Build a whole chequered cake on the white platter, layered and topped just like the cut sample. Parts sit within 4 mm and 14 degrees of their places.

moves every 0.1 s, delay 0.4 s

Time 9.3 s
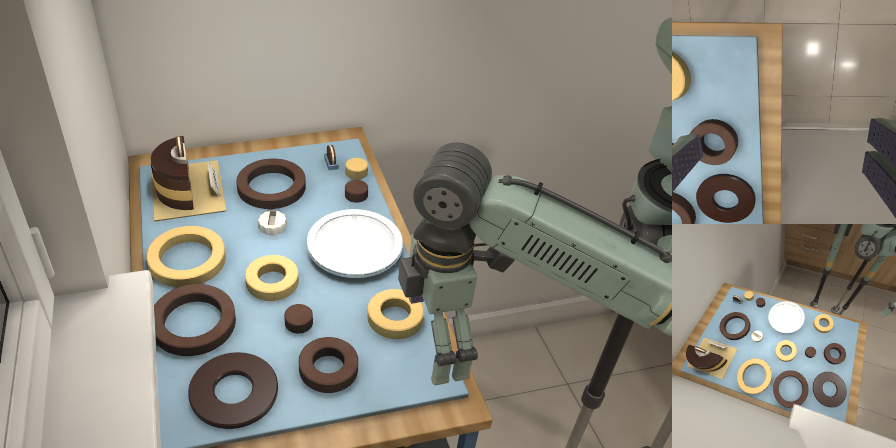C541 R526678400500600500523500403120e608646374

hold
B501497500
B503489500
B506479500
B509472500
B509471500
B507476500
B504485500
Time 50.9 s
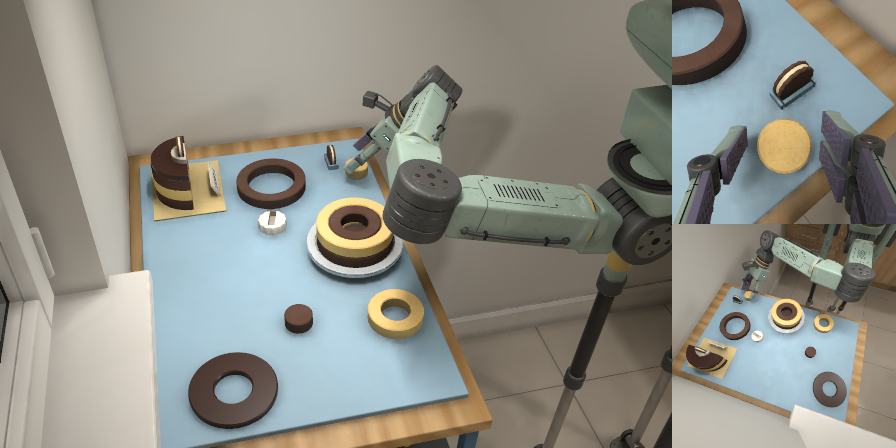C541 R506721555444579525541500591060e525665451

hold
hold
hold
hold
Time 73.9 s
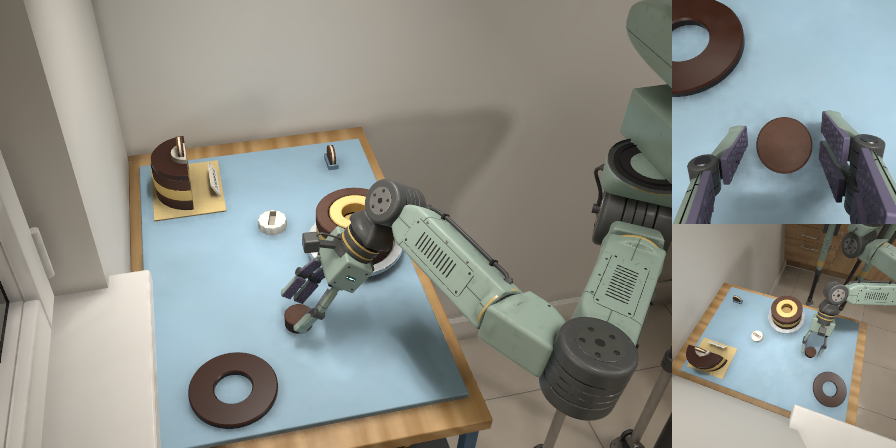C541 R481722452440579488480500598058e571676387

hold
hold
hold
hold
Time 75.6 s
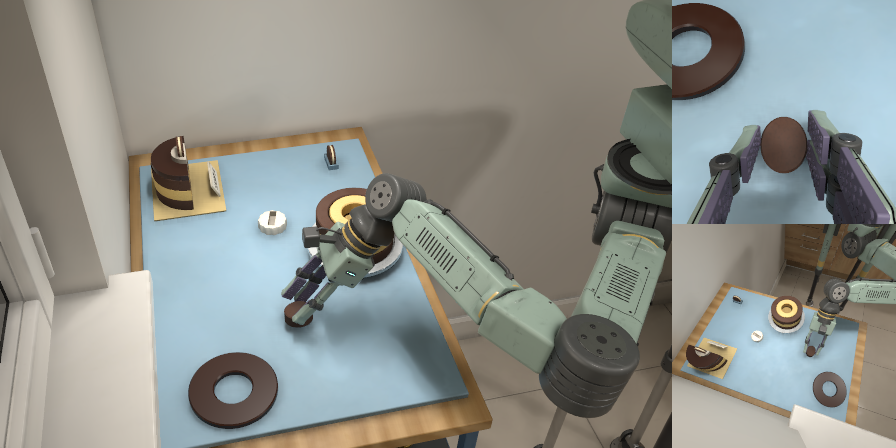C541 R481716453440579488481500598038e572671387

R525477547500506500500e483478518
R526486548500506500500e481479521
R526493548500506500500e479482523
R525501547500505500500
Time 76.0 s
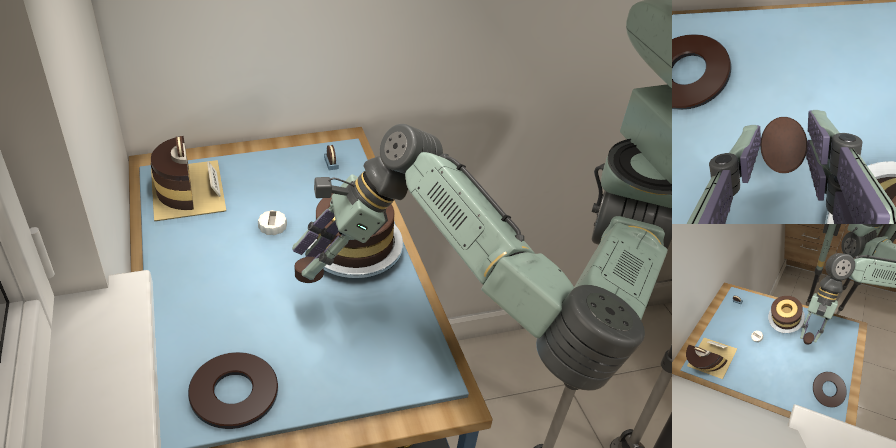C541 R488698465439579493488500599038e567662392

R523507543500504500500
R516510531500503500500
R510509519
R505505508
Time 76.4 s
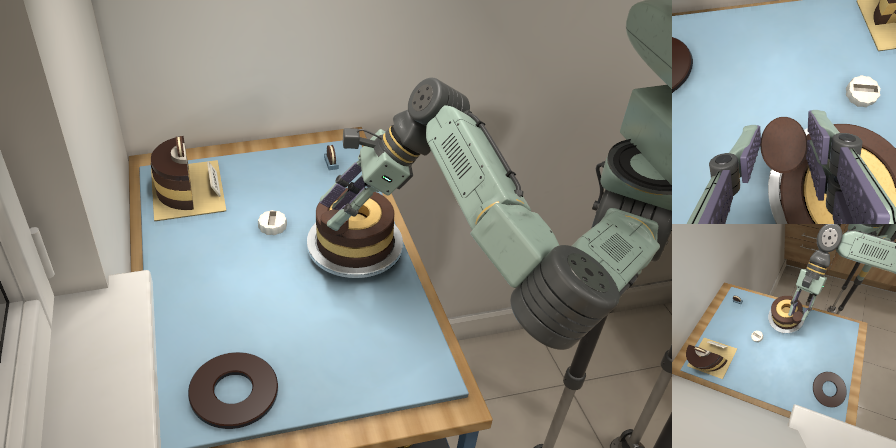C541 R498693485439579498497500600038e559654401

R502502503500501499500
hold
hold
R500503500
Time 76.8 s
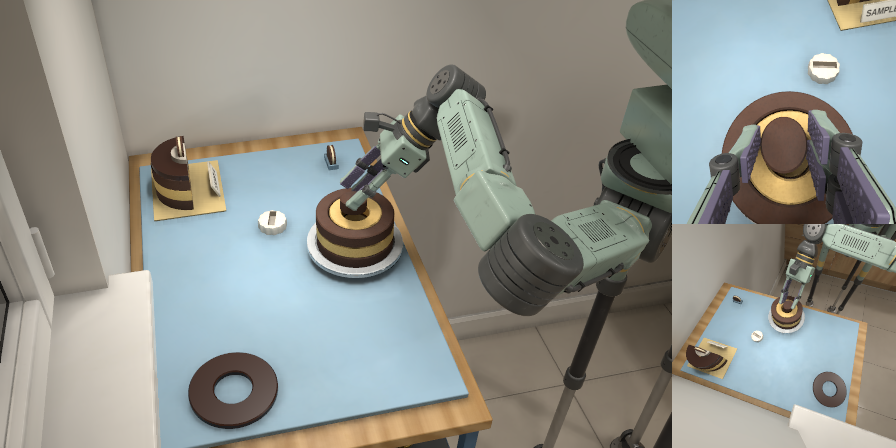C541 R504696497438579500500500600038e553652407

R500506500
R500509500
R500509500
R500507500
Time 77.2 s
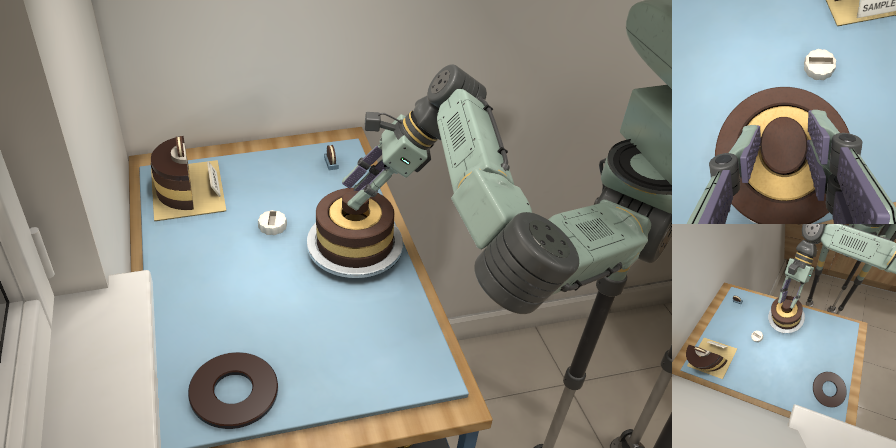C541 R504697497439579500501500600038e552653407

R500505500500500500516
hold
hold
hold
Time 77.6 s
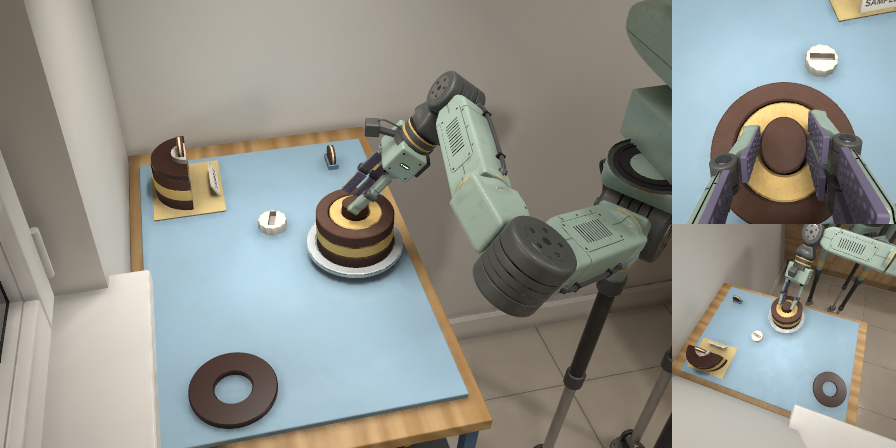C541 R504700497439579500501500600038e552654407

hold
hold
hold
hold
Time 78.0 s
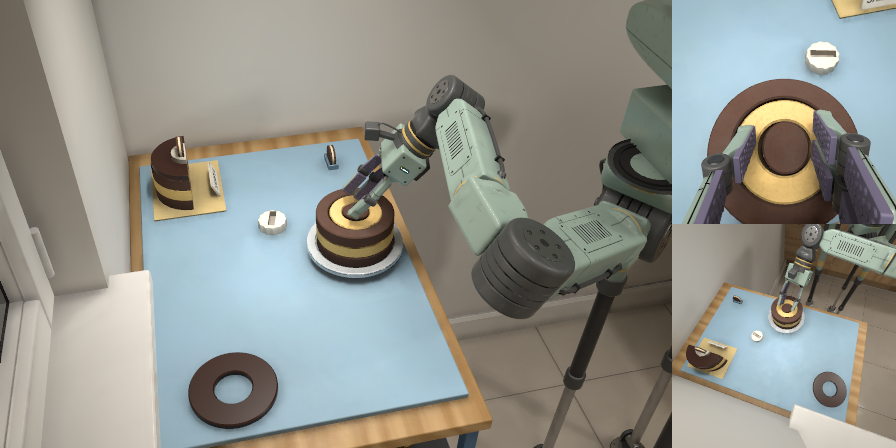C541 R504701497439579500501500600054e552654407

R497492497501499499500
R493485491501499498500
R484483479500498496500e513499488
R475487467500496494497e515504484
R469493460501495493500e514509483
R468499459501495493500e511512485
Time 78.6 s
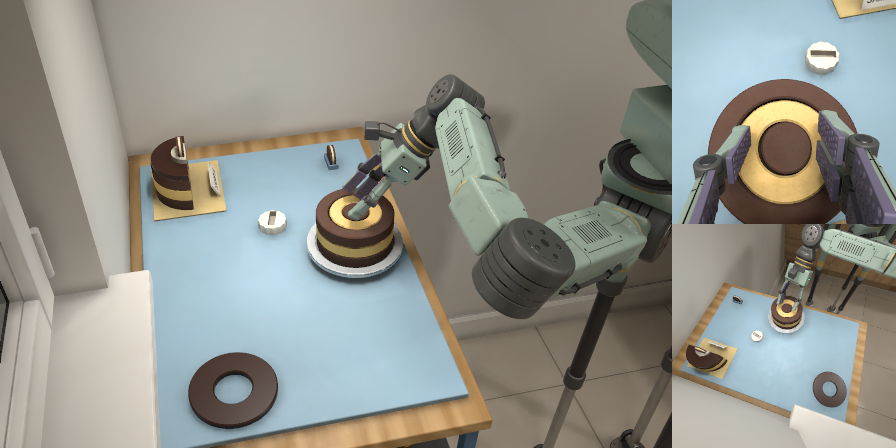C541 R504699496440580500500500600054e553654406

R467503457501495492500e508511489
R468506458501494492500e505510492
R467508458501494492500e501510495
R468510459501494492500e498510498
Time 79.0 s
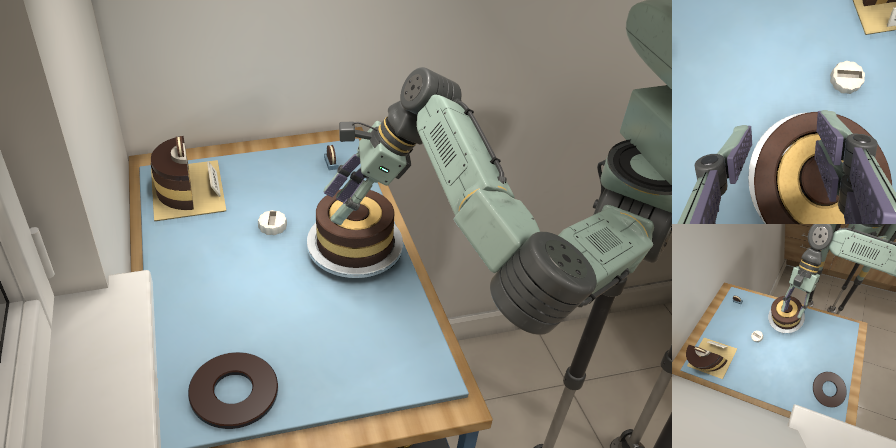C541 R493694482447585498495499600051e559657400

R469512459501494491500e496509500
R469514459501494491500e493508503
R470516461501495492500e490509505
R469519461500495492500e488510507
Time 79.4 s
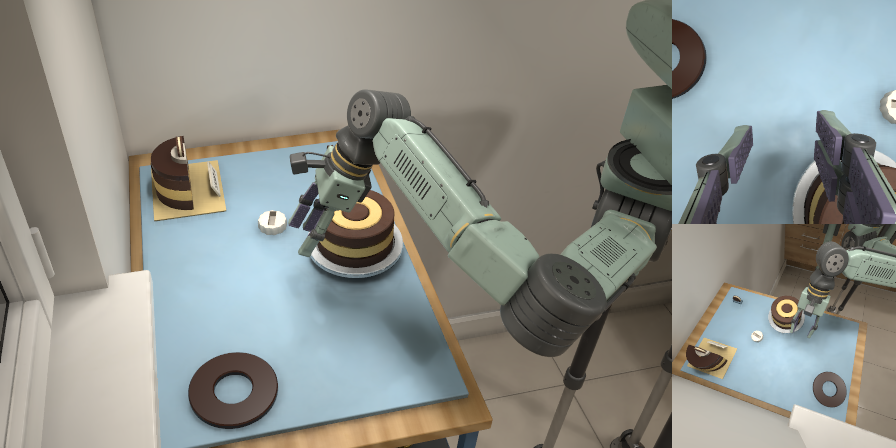C541 R480697465459591496487498599051e559662397

R470523462500495492500e486511509
R472525464500495493500e484512511
R475528468501495494500e486514510
R480529475500496495500e487513510
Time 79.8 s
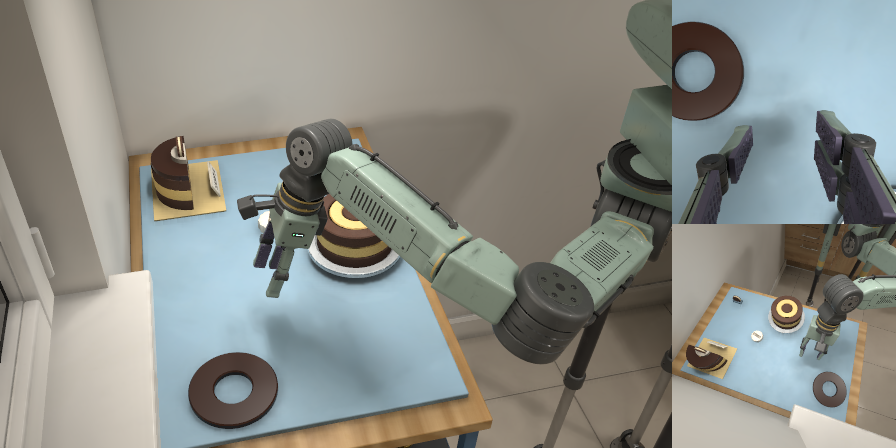C541 R467703447471596496479498598051e555666399

R487524485500497497500
R493518492
R497509497499499500500
hold
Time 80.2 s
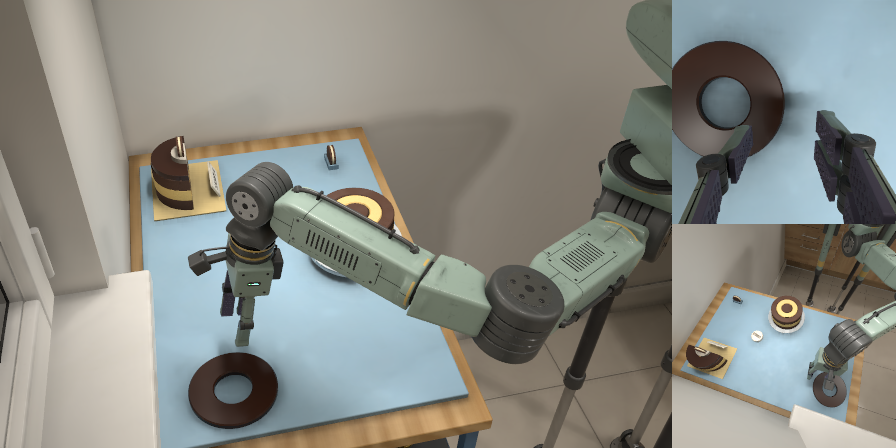C541 R456714432482598496472499596051e549671404

R500500501500500500500
hold
R500500500
R500503500
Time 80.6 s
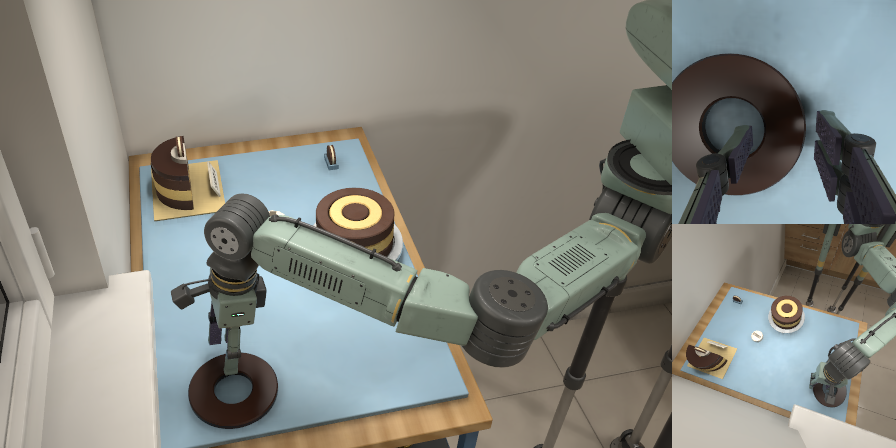C541 R453721429485599495469500595051e548674405

R500506500
R500509500
R500509500
R500508500
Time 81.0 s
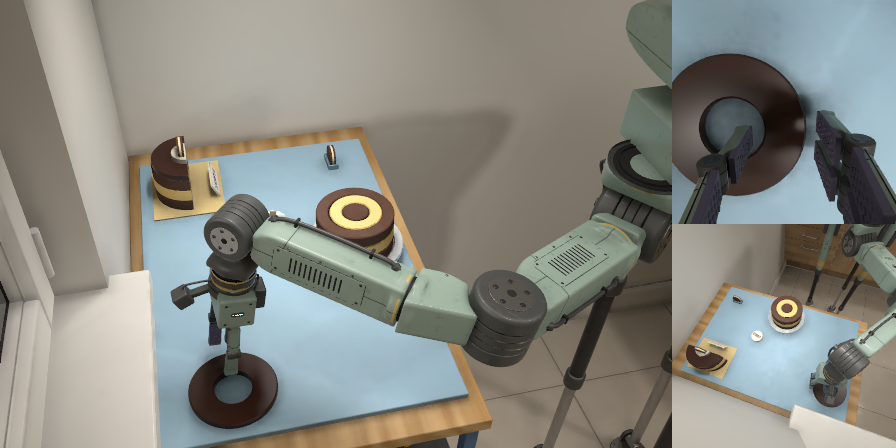C541 R453721429485599495469500595051e548674404

R499506500
hold
hold
R500500501500500500482
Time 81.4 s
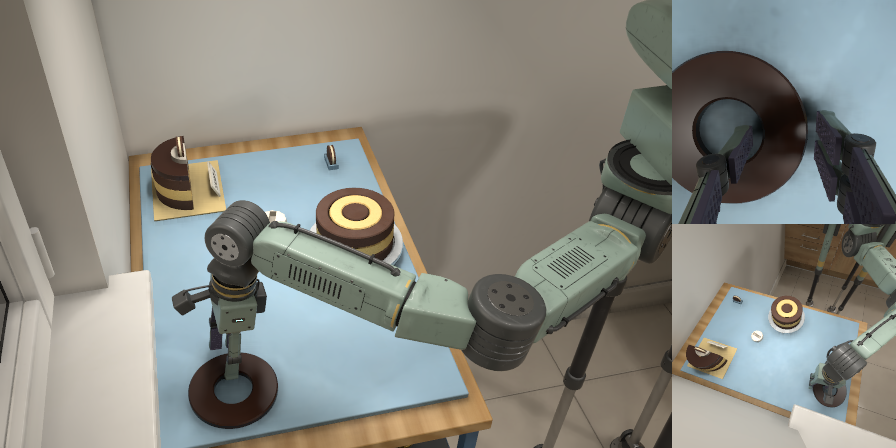C541 R454724429485599495469500595051e548676404

hold
R500501500
hold
hold
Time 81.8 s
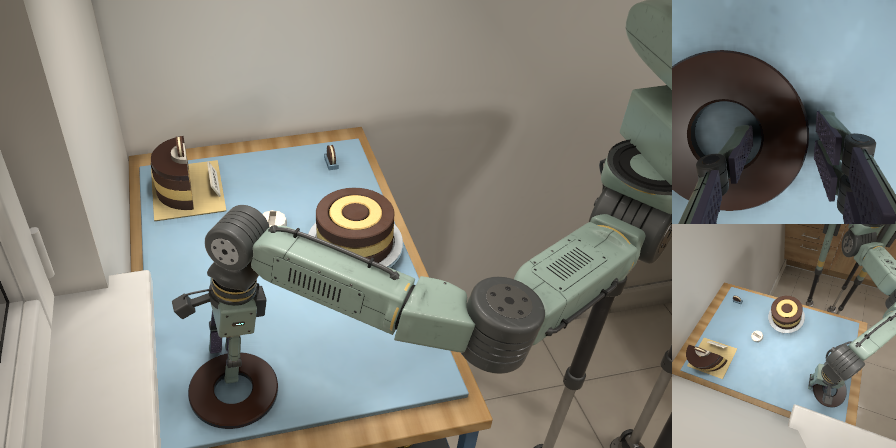C541 R453725429485599495469500595051e548677404

hold
R500500500500500500493
hold
hold
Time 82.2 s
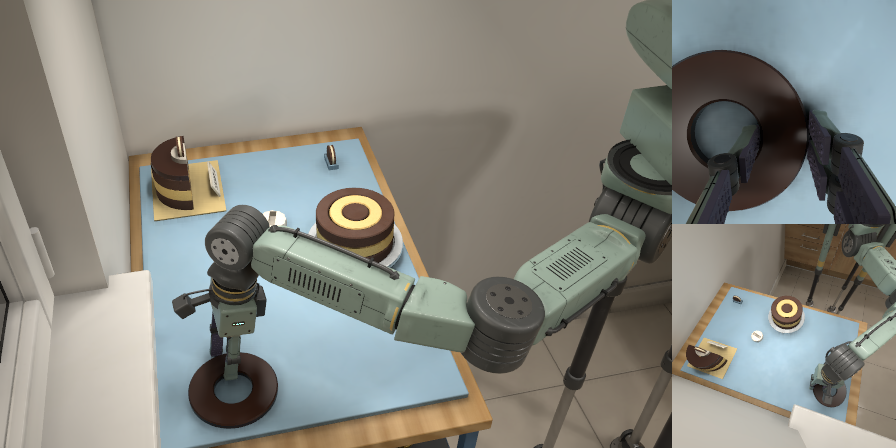C541 R453725429485599495469500595039e548677404

hold
hold
R501489501500501500500
R504478505500502500500e501486501
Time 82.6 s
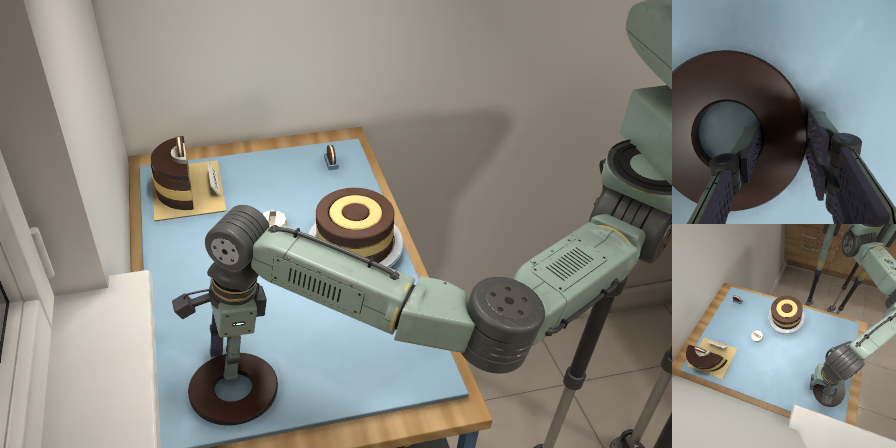C541 R453725429485599495469500595037e548677404

R511466516500503500500e502480501
R518461527499504500500e503479501
R523464536499505500500e504481501
R527470541500505499500e504483501
R529476545500505499500e503486502
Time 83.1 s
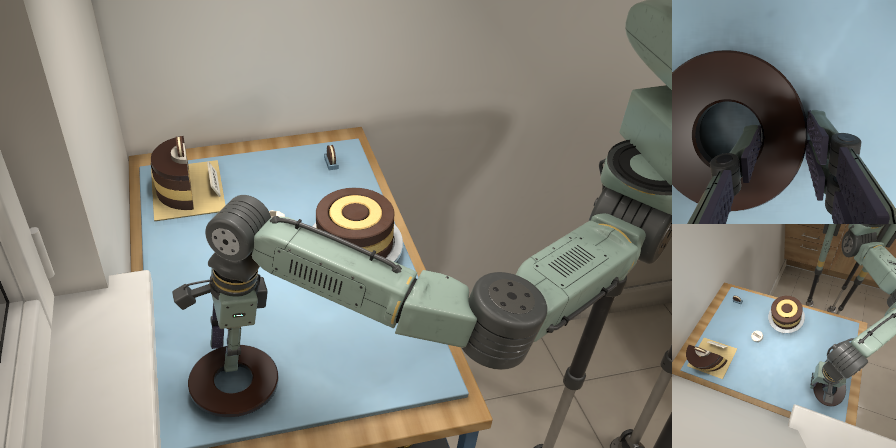C541 R455718432485599496472499596037e548672404

R531480547500505499500e500488504
R531484548500506499500e499490505
R531486547500506499500e497490507
R532488549501506499500e495490509
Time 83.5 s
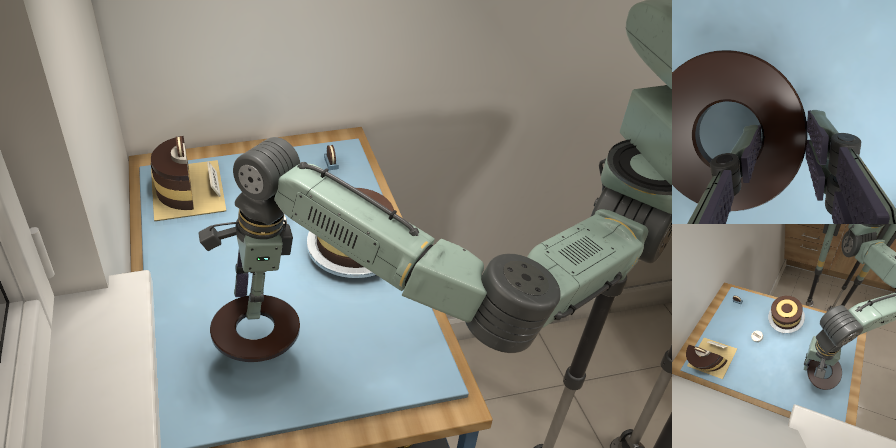C541 R466705449484599496478500598037e550665404

R531491548501505499500e493490512
R531493549500505500500
R532495549500506500500
R533497550500506500500
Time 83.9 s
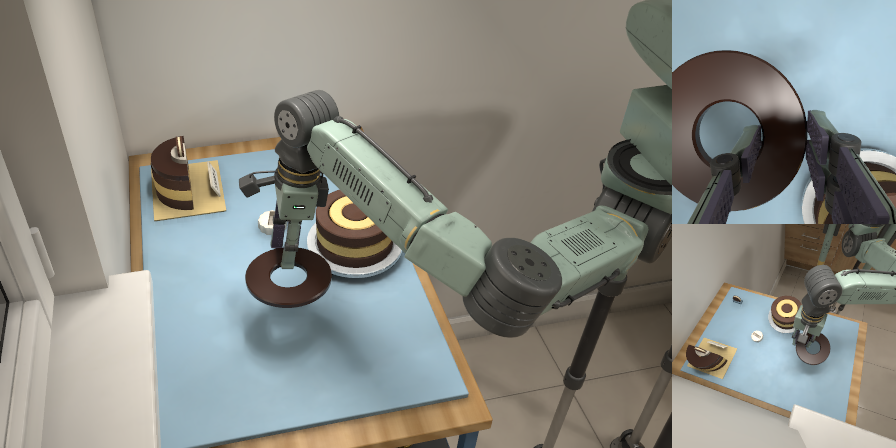C541 R479699469484599498487500599037e549660407

R532500549500505499500e487493521
R530504546500504499500e487492523
R527506541500504500500e488494522
R521507532500503500500e490498517
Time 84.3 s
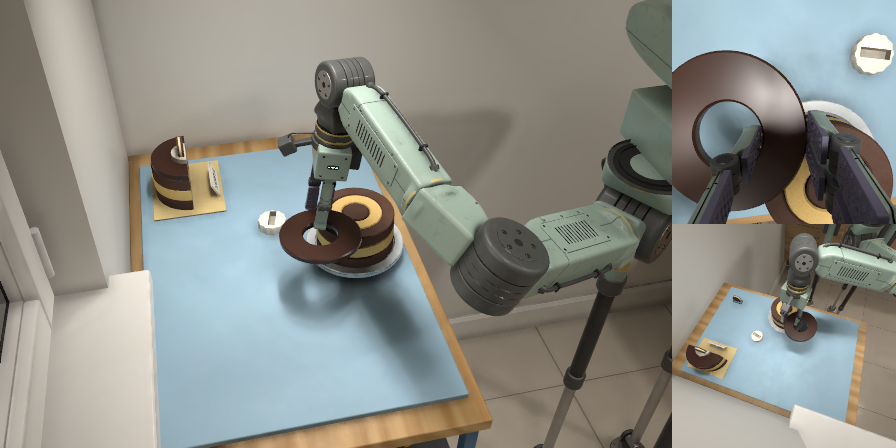C541 R493697492484599499495500600037e544658414

R513506520501502500500e493501511
R506503510e497500505
hold
hold
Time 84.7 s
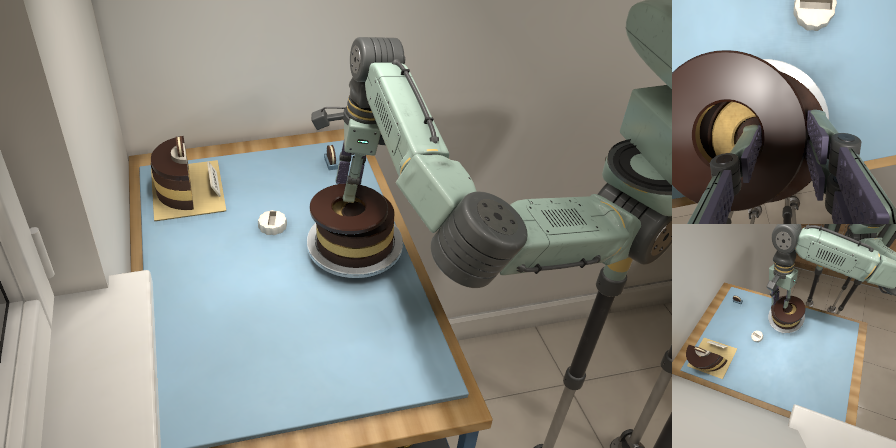C541 R503699507484599499500501600037e539655422

hold
R500502500
R500504500
R500505499
R500505499
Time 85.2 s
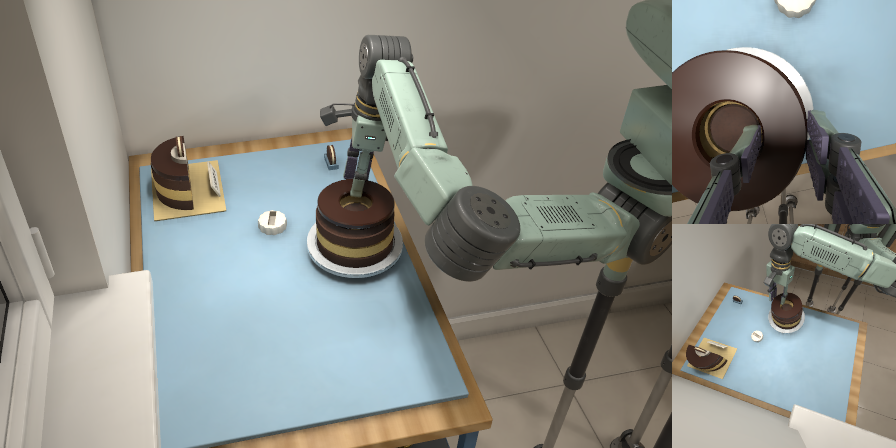C541 R504700509484599501501500600037e539655424

R500504500
R500502500499500500512
hold
R500500500
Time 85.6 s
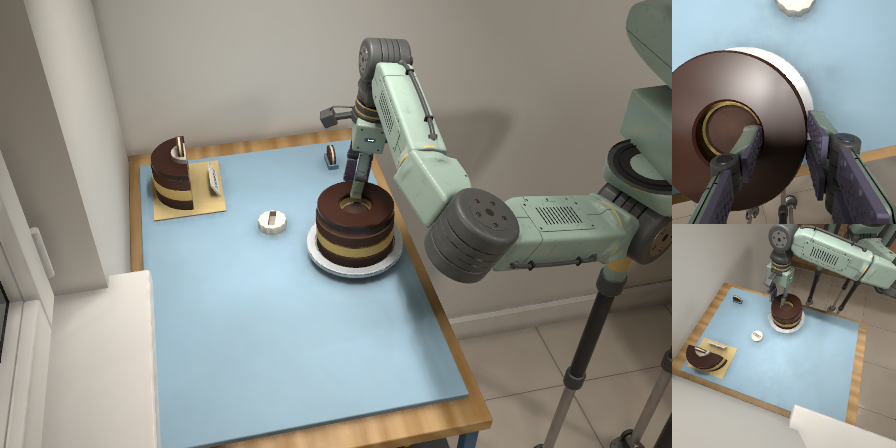C541 R504701509484599501501500600037e539656423

hold
hold
hold
R499490500
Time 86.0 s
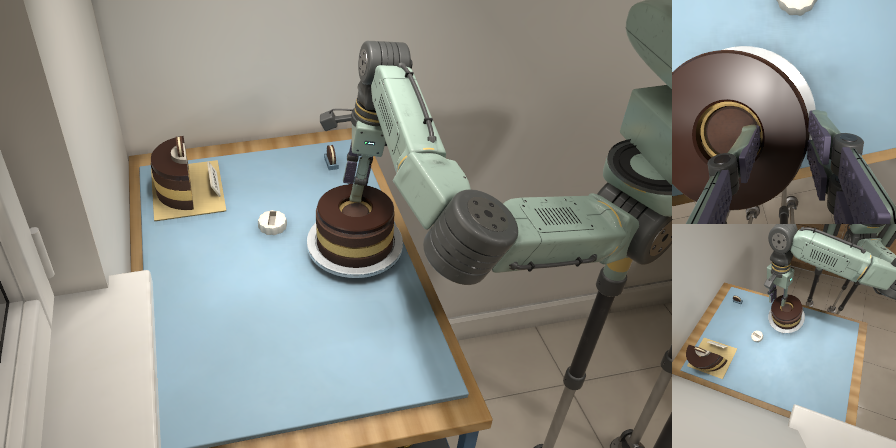C541 R504702509484599500501500600046e538656423

R495481501500498502500
R480478503499494506500e501484511
R463483505497490510517e498482518
R455492506497488513500e496486521
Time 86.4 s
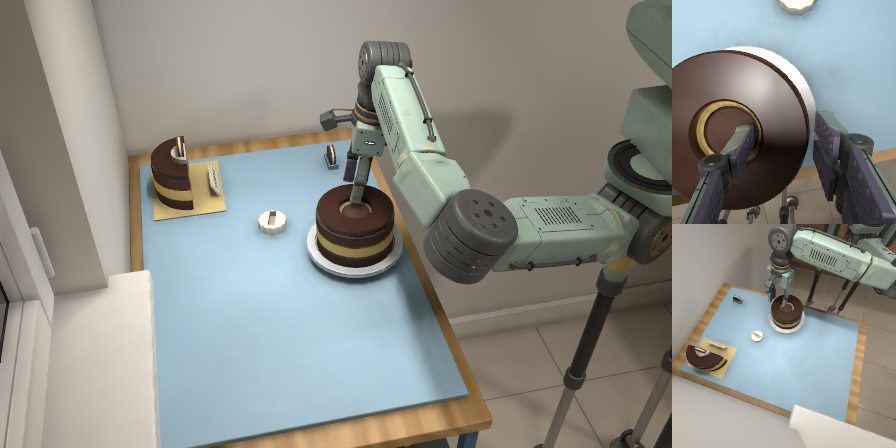C541 R504701509484599500501500600049e538656424

R454502505497487514500e493494521
R456510505497487514500e487509520
R459516505497487514500e485515520
R463525505497487514500
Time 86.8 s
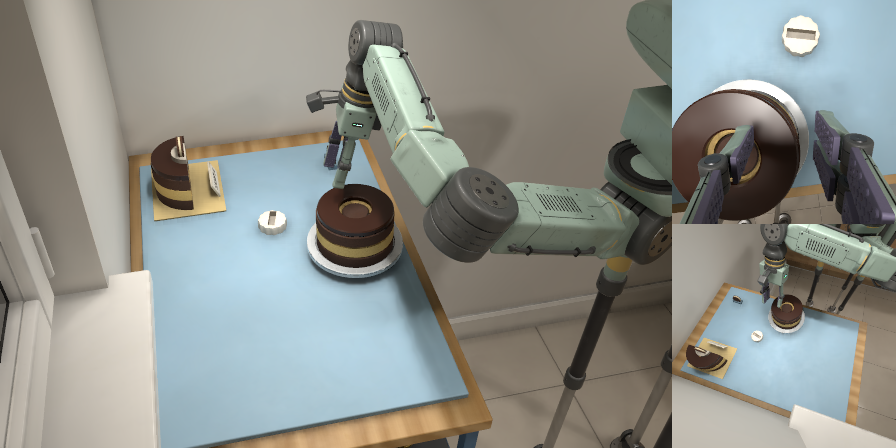C541 R491694511472596494488503599054e538650430

R467531504497488515500
R474535503497489514500
R481537502497490512500
R489530501498492509500
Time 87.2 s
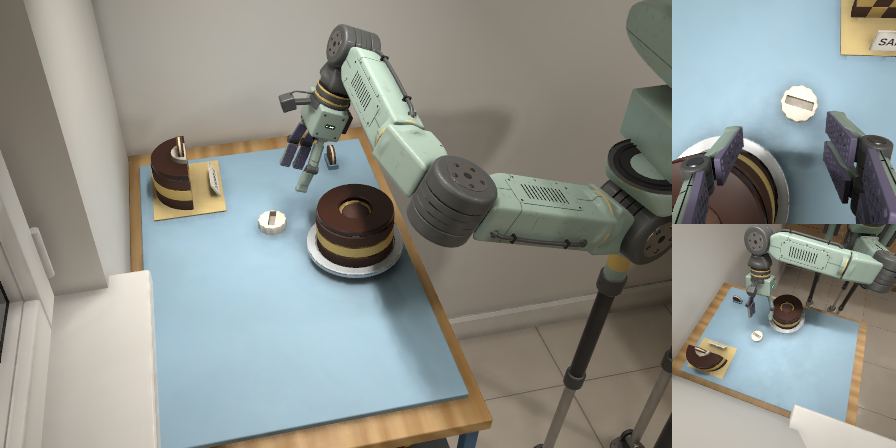C541 R474700512457589483469503595066e532654439

R495522501499495506500e496507507
R499511500
R500504500
hold
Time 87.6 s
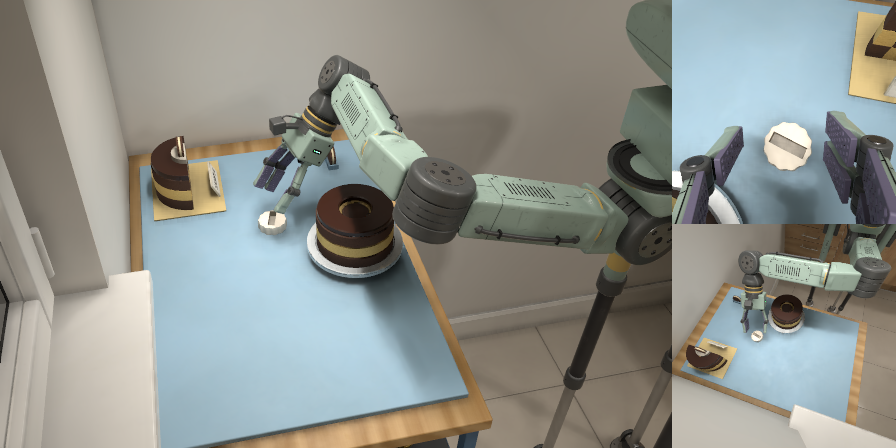C541 R465714513447580472455501589066e528660445

hold
R500504500
R500508500
R500512500
R500513501
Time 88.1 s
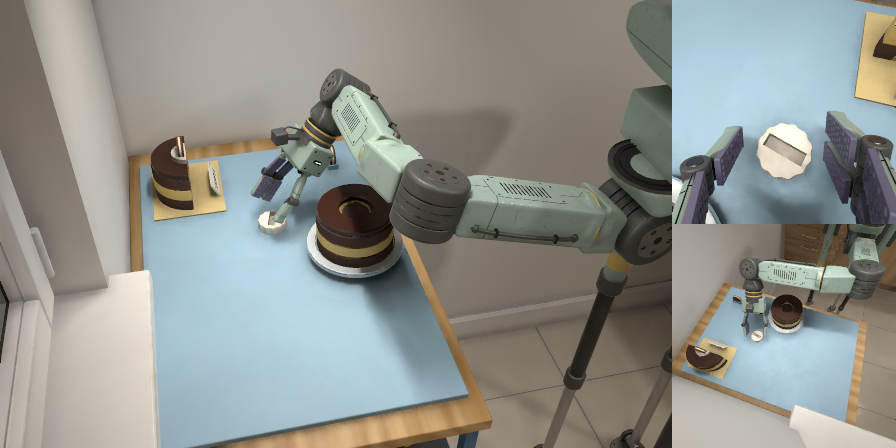C541 R465717513445578471454500589066e528660446

R500511500
R500508500500500500483
R500505500
hold
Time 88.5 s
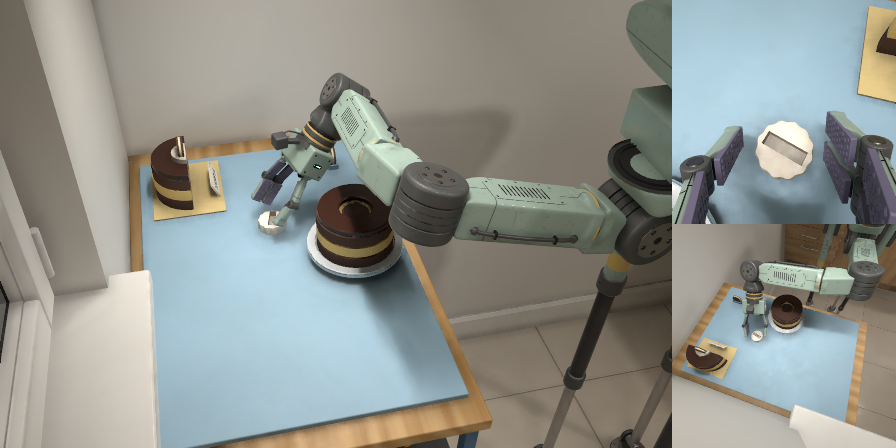C541 R465720513445579471454500589066e527663446

hold
hold
hold
hold
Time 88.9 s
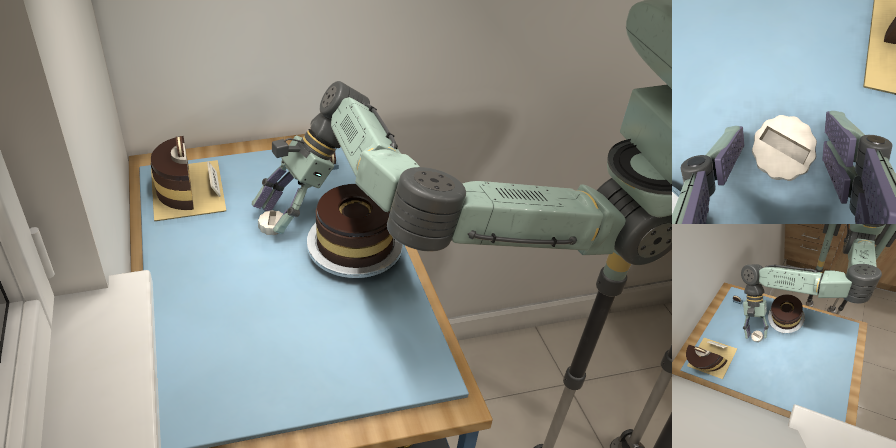C541 R465723513445579471453500589060e527664446

hold
R501490500500499500500
R502479499500498500500
R505464498500496500500e506480501
R509455496500495500500e508475501
R517450493500494500500e510473499
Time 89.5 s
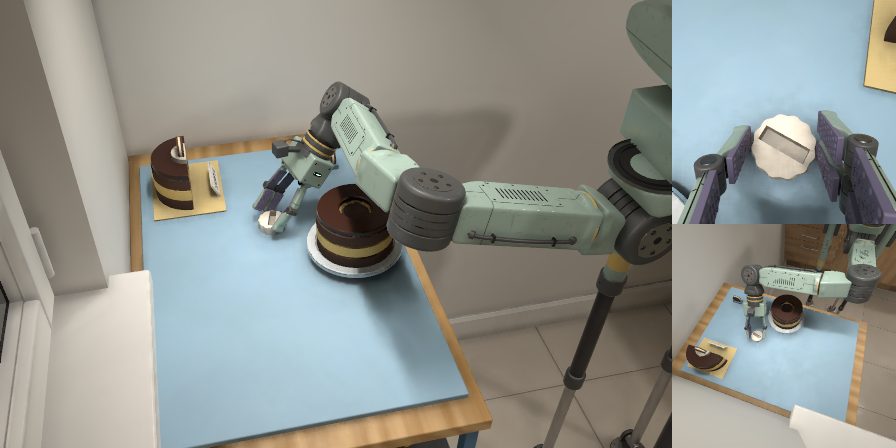C541 R465723513445579471453500588053e527663446

R524454489500493500500e511475495
R533461486500492500500e512477491
R540470483499492500500e512481487
R545481480499492500500e512485484
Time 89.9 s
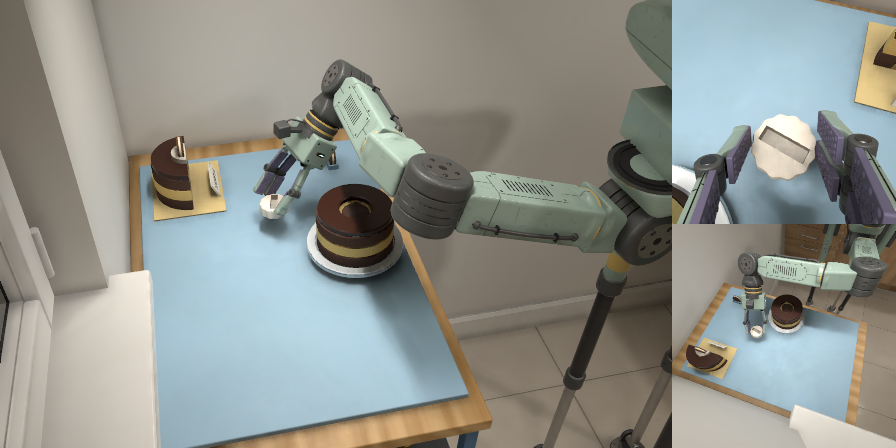C541 R468708512447579468449500586053e530654446

R549490479499492499500e512488482
R547502480500493499500e510493483
R541509483500494499500
R530513487499495499500
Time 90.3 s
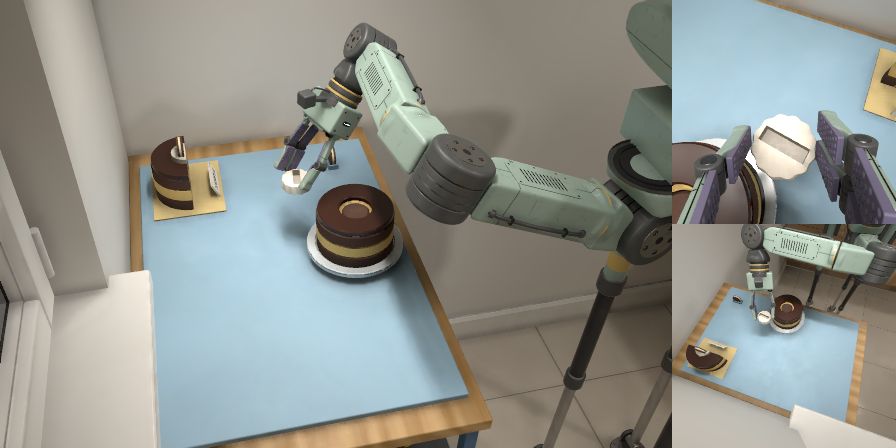C541 R482692506450578463440499580053e535646440

R518512492
R508508496
hold
hold
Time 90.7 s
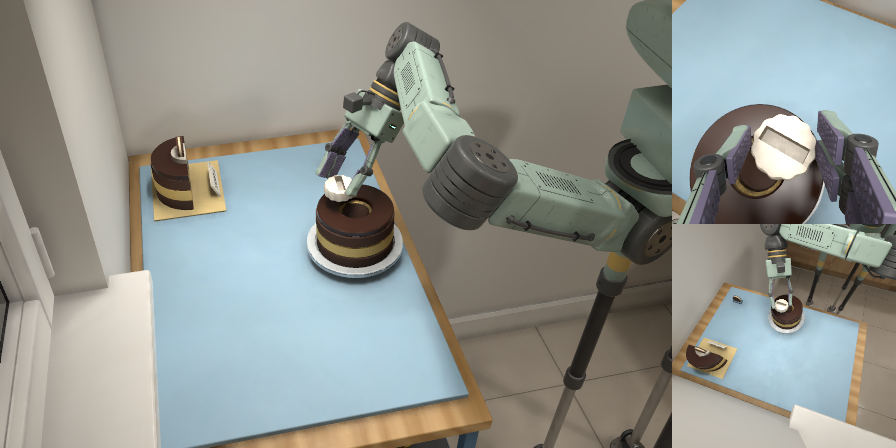C541 R501693499453578459433499575053e539644434

hold
R500502500
R501504500
R501506500
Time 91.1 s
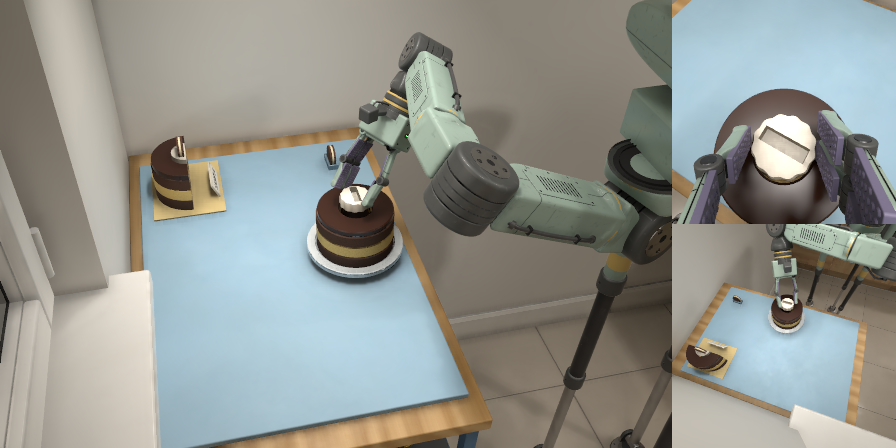C541 R504696498455578458432500573053e538645434

R500506500
R500505500
R500503501501500500512
hold
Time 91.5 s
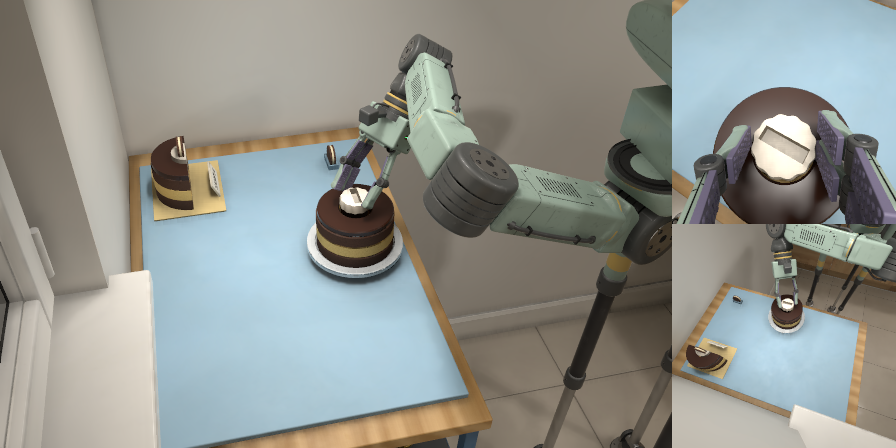C541 R504697498455578458432500573053e538646434

R500500500
hold
hold
hold
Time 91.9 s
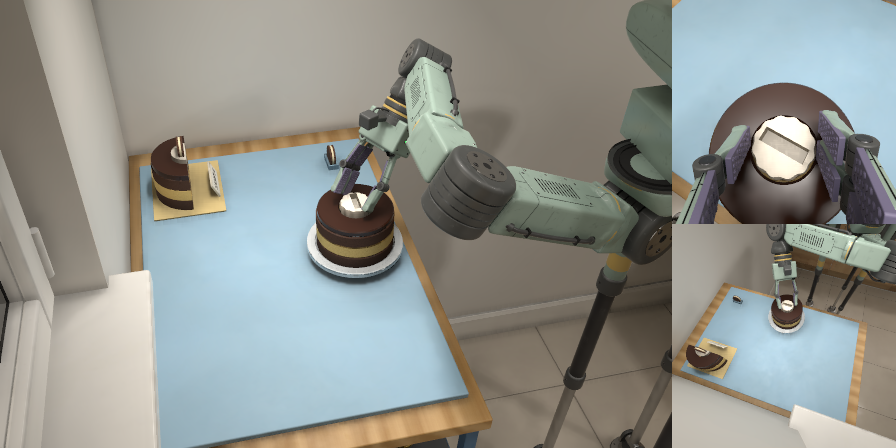C541 R504699498455579458432500573064e538646433

R499491503501498500500
R498483509502495499500
R496485523505491498500e494495522
R494492536509487497460e489499533
R493498542511484497460e487504537
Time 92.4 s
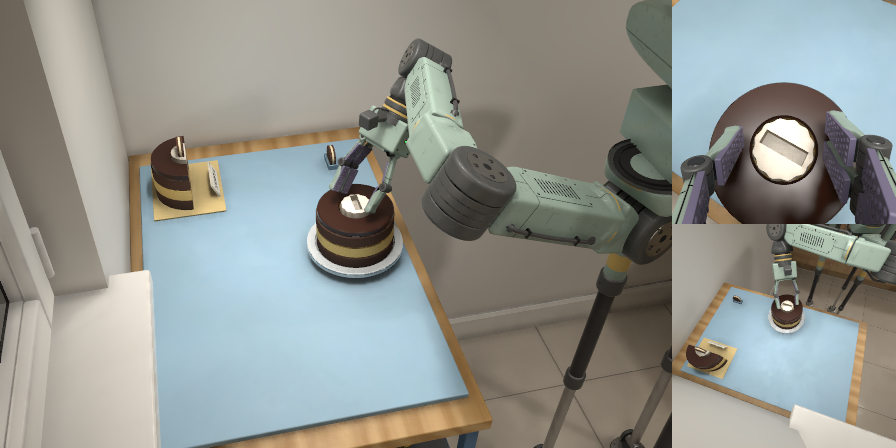C541 R504697498455579458431499573066e538646434

R493502541511483497460e487508536
R494506538511484497464e488511532
R494507537511484497500e490511529
R494508537511484497500e492511528
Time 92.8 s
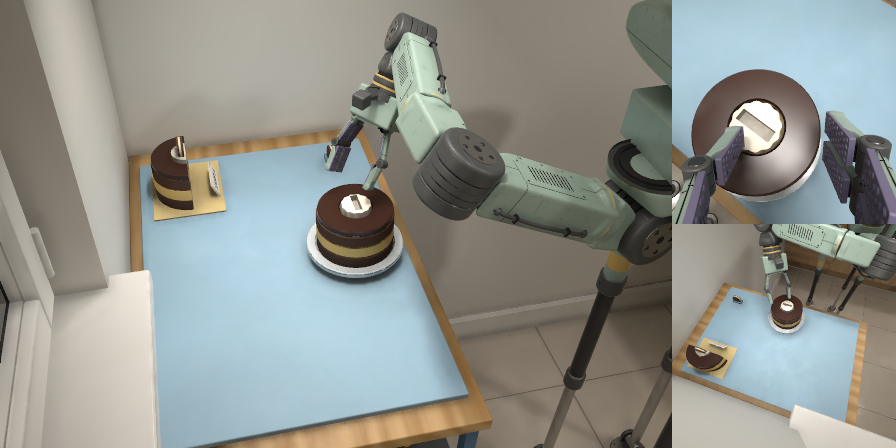C541 R501693511465585460420495559060e534646446

R494509536511484497500e493512526
R494510535511484497500e493513524
R494511535511484497500e494513523
R494512535511484497500e496512521
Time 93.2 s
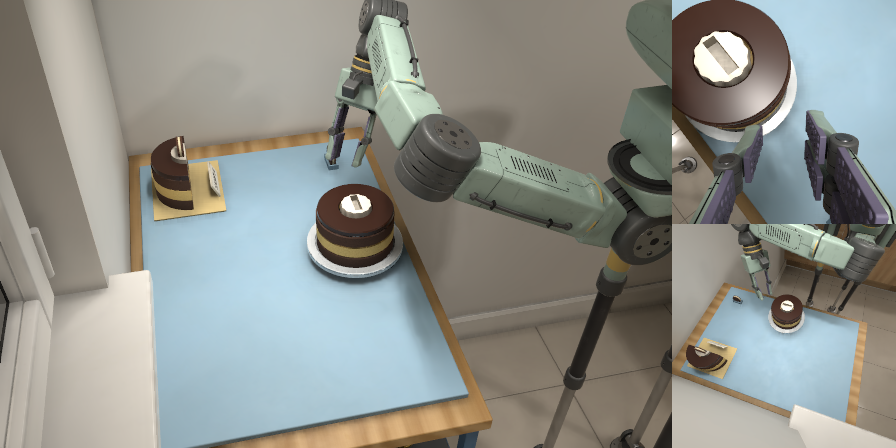C541 R499696527478592467408492537026e529650459

R494513536512484497500
R494515536512483497500
R494517535511484497500
R494520535510485497500
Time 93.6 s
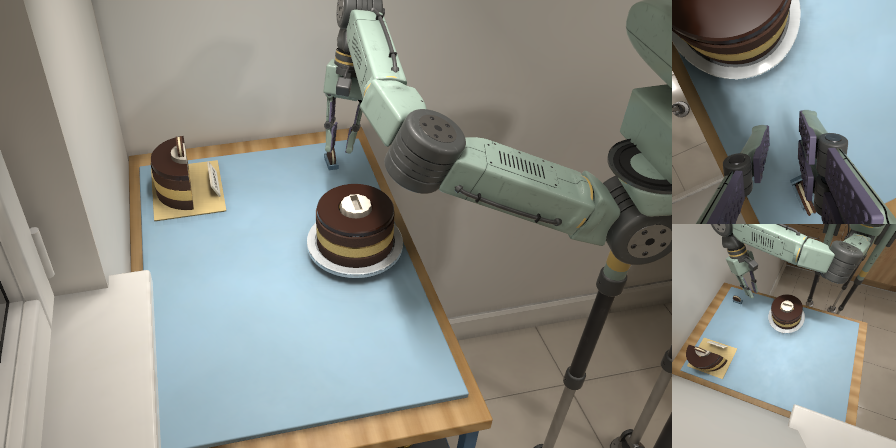C541 R496700541489597478401492513024e527655469

R494522533510486498500
R496519525508489499500e498511511
R497514516505493499500
R499507507503497500500
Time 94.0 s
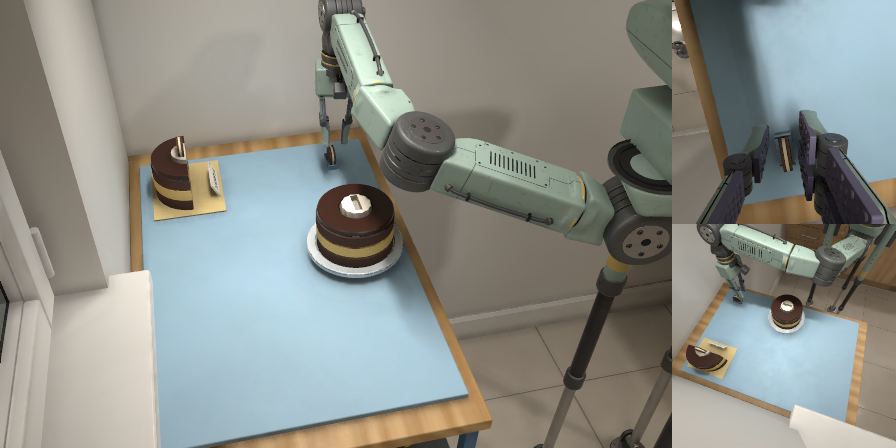C541 R493707556498600492401497489024e525663478

hold
hold
R500499500500500500500
hold
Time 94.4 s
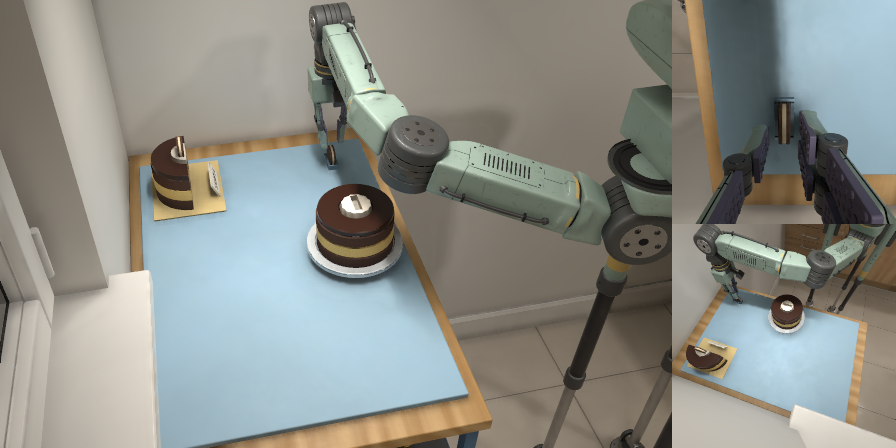C541 R492713564500600499403500477024e525667481

hold
R499506500
R499512500
R499518500
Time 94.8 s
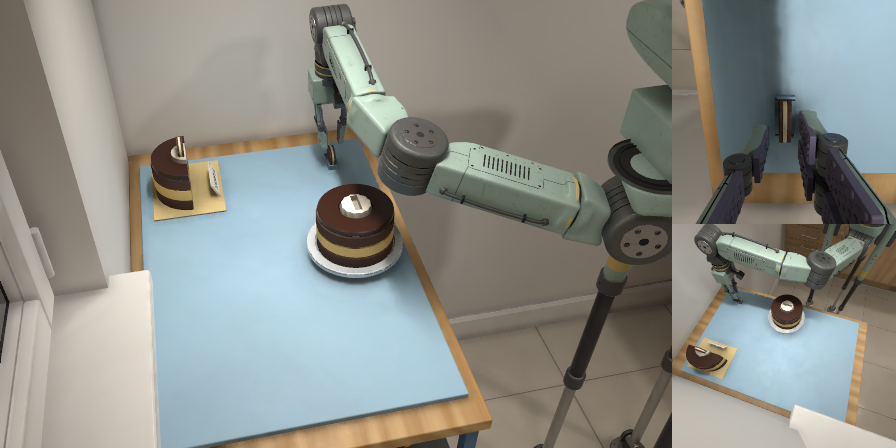C541 R492713564500600500403500477024e525667481

R500519500
R500516500
R500512500500500500485
R500507500
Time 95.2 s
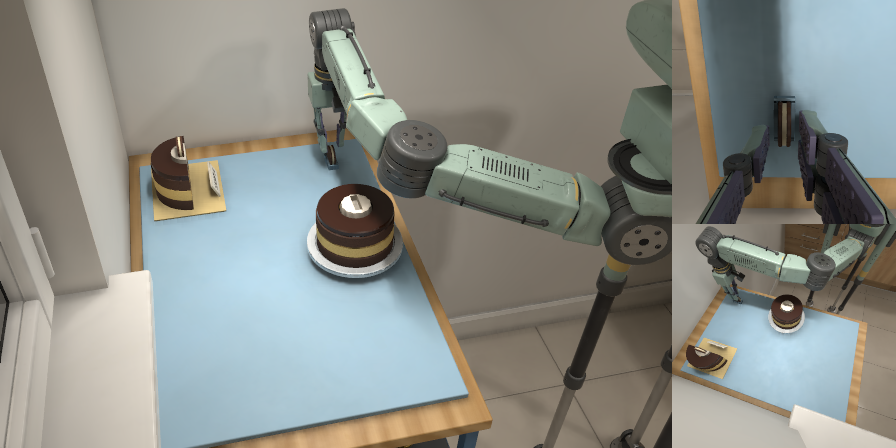C541 R491717564500600500403500477024e524669481

R500504500
hold
hold
R500491500
